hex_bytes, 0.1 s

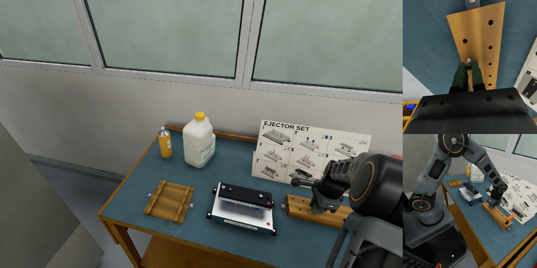R 432 617 371, 0 100 0, 26 0 97, 12. Base. Camera 687, 0 59 80, 100 0 0

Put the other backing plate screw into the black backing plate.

8A47E175C800800800EA2800800800
